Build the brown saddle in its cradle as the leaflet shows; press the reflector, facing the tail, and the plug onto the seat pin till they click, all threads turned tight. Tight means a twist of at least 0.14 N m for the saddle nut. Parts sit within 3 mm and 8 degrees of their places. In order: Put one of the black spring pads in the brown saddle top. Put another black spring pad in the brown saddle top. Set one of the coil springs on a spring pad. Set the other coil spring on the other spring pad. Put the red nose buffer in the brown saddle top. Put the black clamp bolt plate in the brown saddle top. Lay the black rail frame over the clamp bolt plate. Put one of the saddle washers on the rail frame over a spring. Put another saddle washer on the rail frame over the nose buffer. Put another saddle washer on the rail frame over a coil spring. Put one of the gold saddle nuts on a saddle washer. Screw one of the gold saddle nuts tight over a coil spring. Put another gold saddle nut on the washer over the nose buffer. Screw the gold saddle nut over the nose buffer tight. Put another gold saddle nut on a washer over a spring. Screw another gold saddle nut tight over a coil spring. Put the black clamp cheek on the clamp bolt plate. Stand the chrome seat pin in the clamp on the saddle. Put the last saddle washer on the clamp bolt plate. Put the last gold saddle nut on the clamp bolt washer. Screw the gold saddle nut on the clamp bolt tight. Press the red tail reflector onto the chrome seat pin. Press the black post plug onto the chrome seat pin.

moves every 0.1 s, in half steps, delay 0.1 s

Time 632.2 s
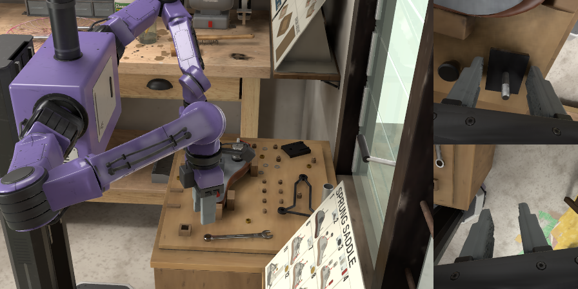C532 R495694486500600500536500407034e422653446 L485744629500600500400500496053e459651699

hold
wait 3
L500478500
L500452500
L500420500
L500396497500498500500
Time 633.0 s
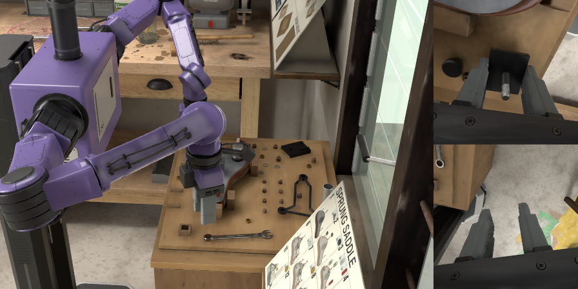C532 R495694486500600500536500407034e422653446 L486740629500600500400500496043e458650700

L503382483500484500500
L506380466501466501500
L511398445501444501500
L516422430501428501500
L519446418500418500500
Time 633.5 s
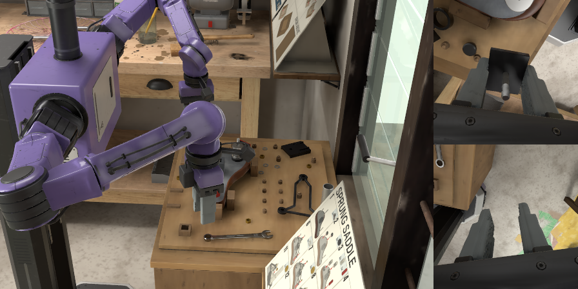C532 R495694486500600500536500407034e422653446 L487719624501600500403501477043e454643700

L520460414500414500500
L522474413499412499500
L520484411499412499500
L520498411499410499500
L520508411499410499500
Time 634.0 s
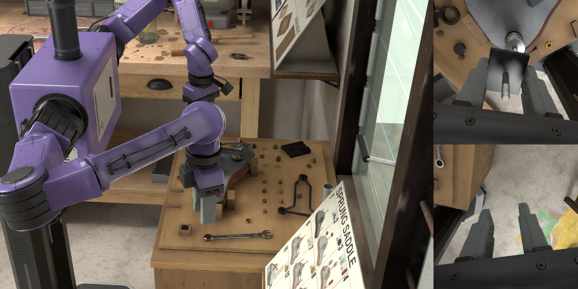C532 R495694486500600500536500407034e422653446 L491712608500600501431501428043e467635686

L522518413499410499500
L520522414497414500500
L517522425497424500500
L513518438499438499500
L509512461499458499500
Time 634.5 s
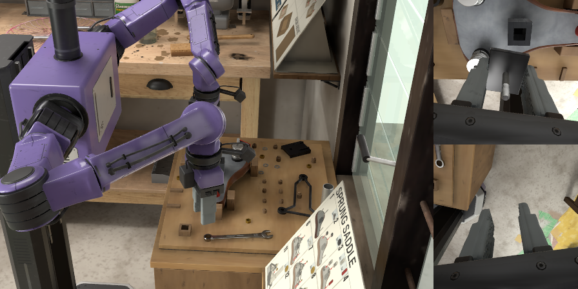C532 R495694485500600500536500407034e422653446 L495716592500600501481501402043e478635671

L506506478
hold
hold
hold
hold
L508506500500500494500
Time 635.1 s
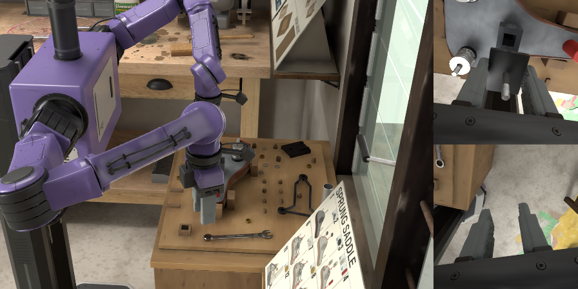C532 R495694486500600500536500407034e422653446 L496717588500600501495501400043e481636666

L517512500500502489500
L525518501499502482500
L528520501499502479500
L527518499499502479500
L524518499499502482500
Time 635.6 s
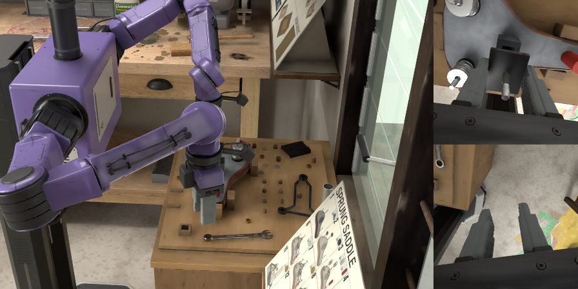C532 R495694486500600500536500407034e422653446 L499720588509600500494501400043e481636666

L518520499498502486500
L510522499
L503520500499500496500
L499514501
L497510500
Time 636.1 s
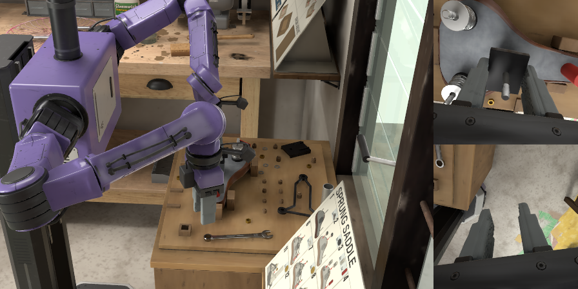C532 R495694486500600500536500407034e422653446 L502723588517599499493500400043e482636665

L497506500500500503500
L499504501501500507500
L500502500501500510500
L500500500501500513500
L500500500501500513500
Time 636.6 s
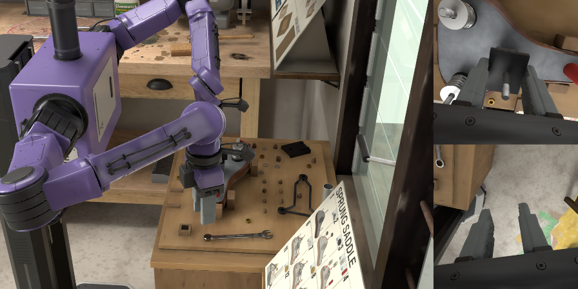C532 R495694486500600500536500407034e422653446 L502725588513599500493501400043e482637665

L500500500500500514500
L501500501501500513500
L503502500501500513500
L503504500501500510500
L501506499501500510500
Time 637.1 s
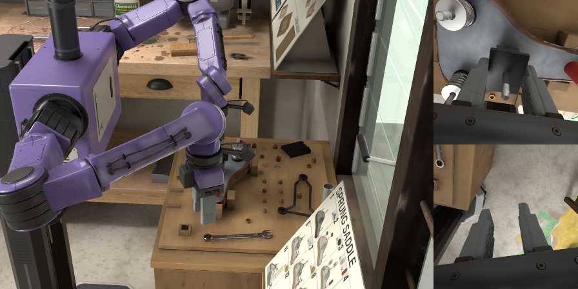C532 R495694486500600500536500407034e422653446 L502725588504600500493501400043e483639664

L501506499500500508500
L500510500
L501514501
hold
L500508500
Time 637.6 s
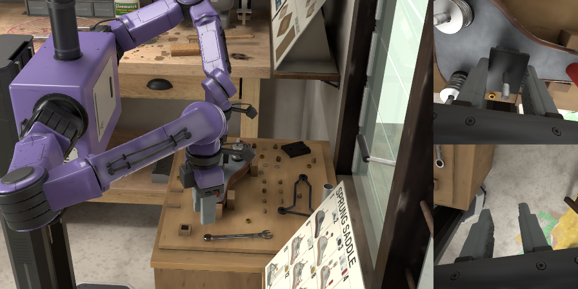C532 R495694486500600500536500407034e422653446 L502727588500600500493500400043e484641664

hold
hold
hold
hold
L500500500500500500511
hold
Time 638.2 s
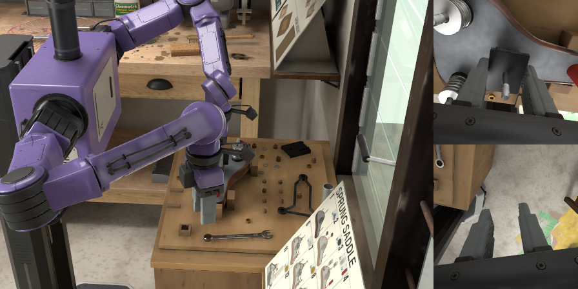C532 R495694486500600500536500407034e422653446 L502728588500600500493500400043e484641663

hold
hold
L499488501
L499466501
L500444500
L500426500
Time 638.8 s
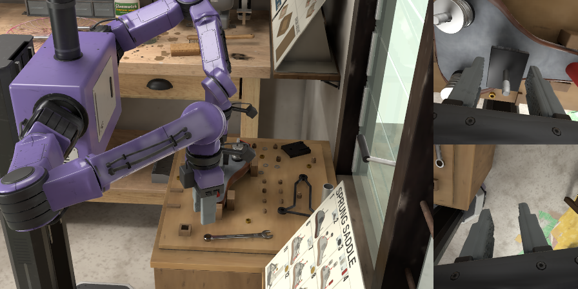C532 R495694485500600500536500407034e422653446 L502726588500600501493501400054e484641664

L500422500
L500424500
L500440500
hold
hold
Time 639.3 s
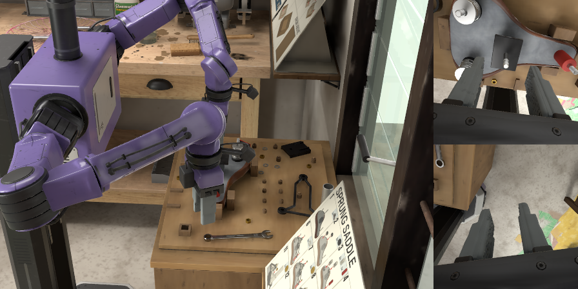C532 R495694486500600500536500407034e422653446 L502711588500600500493500400054e480634666

L500494500
hold
hold
hold
B500500495
B500500481
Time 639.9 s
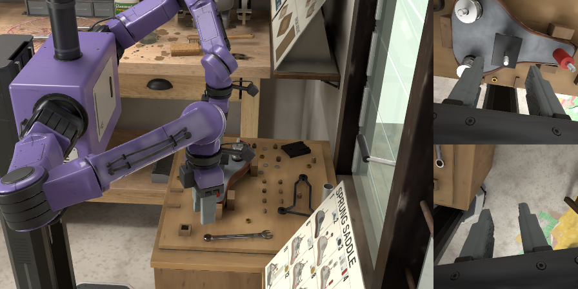C532 R495694486500600500536500407034e422653446 L502710588500600501493501400054e480634666

R499500499 B500500462
L499500496 B500500448
R496500496 B500500444
B500500450
B500500465
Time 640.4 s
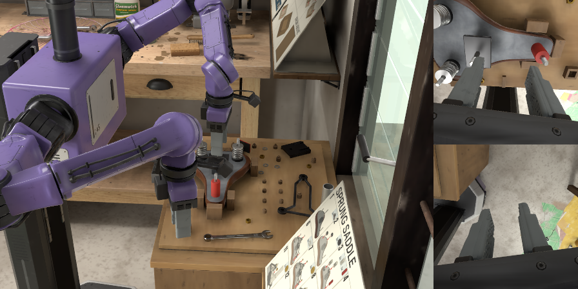C532 R481694473500600500523500403034e404654444 L503710574500600501480501402054e491634654

L501500504
R504498504 L503500506
hold
R501500501 L500500503
hold
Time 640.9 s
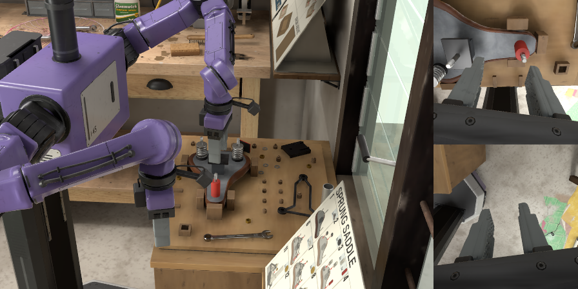C532 R475694469500600500517500401034e396653444 L502710568500600500474500403054e495634648

hold
hold
hold
L524510505499518501500
L552520508497536500504
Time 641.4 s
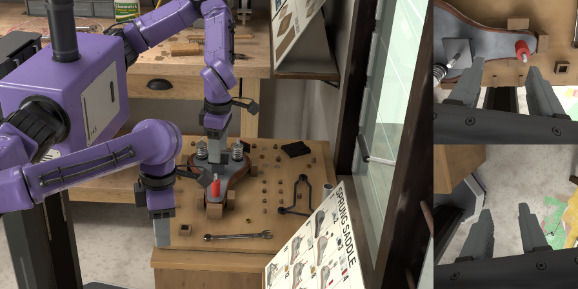C532 R475694469500600500517500402034e396653444 L502710568500600500474501403054e495634648

L583532515496558501500
L606540518493572501505
L617546521493580501500
L621548523493584501500
L621548523494586503500
